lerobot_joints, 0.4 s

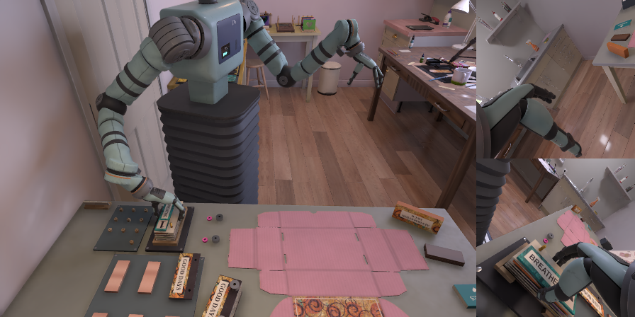R joints -49 17 37 108 101 -75 -54, 67 -475 877, 2 -1 -100, 93 36 1, 53, tips 12 6 104, 20 72 105, 5 72 105. L joints 37 2 3 104 45 -129 53, 524 184 1116, 0 0 -100, -100 0 0, 81, tips 13 10 103, 18 -89 104, 3 -90 105. Torso joints 400. Base. Camera 525 -971 1519, -34 75 -57, 92 40 -3
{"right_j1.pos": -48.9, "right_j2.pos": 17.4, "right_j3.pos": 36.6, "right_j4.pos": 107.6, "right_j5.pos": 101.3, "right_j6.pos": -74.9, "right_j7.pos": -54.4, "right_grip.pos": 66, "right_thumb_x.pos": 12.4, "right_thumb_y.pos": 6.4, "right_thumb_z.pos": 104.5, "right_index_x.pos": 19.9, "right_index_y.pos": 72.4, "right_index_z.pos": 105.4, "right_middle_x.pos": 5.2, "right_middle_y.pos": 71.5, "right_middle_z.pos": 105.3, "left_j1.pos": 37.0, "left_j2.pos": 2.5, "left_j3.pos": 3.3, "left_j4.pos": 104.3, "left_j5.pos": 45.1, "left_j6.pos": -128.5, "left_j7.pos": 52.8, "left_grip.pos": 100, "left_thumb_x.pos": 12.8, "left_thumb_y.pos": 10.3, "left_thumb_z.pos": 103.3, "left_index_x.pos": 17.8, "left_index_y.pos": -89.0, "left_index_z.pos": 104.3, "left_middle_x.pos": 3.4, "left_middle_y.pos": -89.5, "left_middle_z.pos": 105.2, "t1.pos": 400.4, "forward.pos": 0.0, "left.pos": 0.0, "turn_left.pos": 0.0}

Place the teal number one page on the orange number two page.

{"right_j1.pos": -48.9, "right_j2.pos": 17.4, "right_j3.pos": 36.6, "right_j4.pos": 107.6, "right_j5.pos": 101.3, "right_j6.pos": -74.9, "right_j7.pos": -54.4, "right_grip.pos": 73, "right_thumb_x.pos": 12.4, "right_thumb_y.pos": 3.0, "right_thumb_z.pos": 104.5, "right_index_x.pos": 19.9, "right_index_y.pos": 75.9, "right_index_z.pos": 105.4, "right_middle_x.pos": 5.2, "right_middle_y.pos": 75.0, "right_middle_z.pos": 105.5, "left_j1.pos": 37.0, "left_j2.pos": 2.5, "left_j3.pos": 3.3, "left_j4.pos": 104.3, "left_j5.pos": 45.1, "left_j6.pos": -128.5, "left_j7.pos": 52.8, "left_grip.pos": 100, "left_thumb_x.pos": 12.8, "left_thumb_y.pos": 10.3, "left_thumb_z.pos": 103.3, "left_index_x.pos": 17.8, "left_index_y.pos": -89.0, "left_index_z.pos": 104.3, "left_middle_x.pos": 3.4, "left_middle_y.pos": -89.5, "left_middle_z.pos": 105.2, "t1.pos": 400.4, "forward.pos": 0.0, "left.pos": 0.1, "turn_left.pos": 0.0}
